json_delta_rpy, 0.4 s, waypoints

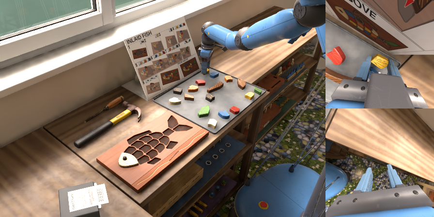R 442 -292 200, 47 -10 -88, 64 -65 42, 42. L 663 75 29, 0 0 -100, 56 -83 0, 48. Base. Camera -441 1143 876, 66 -47 -59, -58 -82 1

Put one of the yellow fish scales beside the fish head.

{"right": {"position": {"x": 0.4, "y": 0.9, "z": 0.3}, "rotation": {"roll": -0.3, "pitch": -0.3, "yaw": 0.4}}, "left": {"position": {"x": 0.0, "y": 0.0, "z": 12.0}, "rotation": {"roll": 0.0, "pitch": -0.1, "yaw": -0.5}, "grip": 0.40}, "base": {"forward": 0.0, "left": -0.1, "turn_left": 0.0}}
